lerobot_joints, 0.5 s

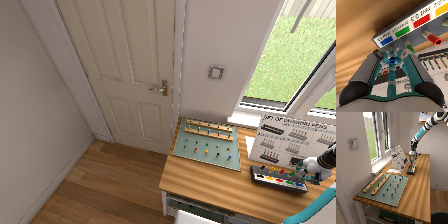R joints 40 44 89 2 45 -50, 529 -379 87, 4 0 -100, 99 15 4, 8, tips 0 -9 147, 10 -3 147, 7 11 147, -8 12 147, -11 -3 147. Torso joints 693. Base. Camera 21 208 845, 70 21 -68, 28 -96 0
{"j1.pos": 39.6, "j2.pos": 43.9, "j3.pos": 89.4, "j4.pos": 2.1, "j5.pos": 44.8, "j6.pos": -49.7, "grip.pos": 5, "thumb_x.pos": 0.0, "thumb_y.pos": -9.1, "thumb_z.pos": 147.1, "index_x.pos": 10.3, "index_y.pos": -3.3, "index_z.pos": 146.8, "middle_x.pos": 7.4, "middle_y.pos": 10.5, "middle_z.pos": 147.3, "ring_x.pos": -8.1, "ring_y.pos": 11.7, "ring_z.pos": 147.4, "little_x.pos": -11.5, "little_y.pos": -3.5, "little_z.pos": 147.3, "t1.pos": 692.9, "forward.pos": 0.0, "left.pos": 0.0, "turn_left.pos": 0.0}

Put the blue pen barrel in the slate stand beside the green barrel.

{"j1.pos": 39.6, "j2.pos": 43.8, "j3.pos": 89.3, "j4.pos": 2.1, "j5.pos": 45.1, "j6.pos": -49.7, "grip.pos": 8, "thumb_x.pos": 0.0, "thumb_y.pos": -11.5, "thumb_z.pos": 147.3, "index_x.pos": 11.6, "index_y.pos": -3.4, "index_z.pos": 146.9, "middle_x.pos": 8.8, "middle_y.pos": 12.6, "middle_z.pos": 147.7, "ring_x.pos": -9.5, "ring_y.pos": 13.7, "ring_z.pos": 147.8, "little_x.pos": -12.7, "little_y.pos": -3.7, "little_z.pos": 147.3, "t1.pos": 692.6, "forward.pos": 0.1, "left.pos": 0.0, "turn_left.pos": 0.0}
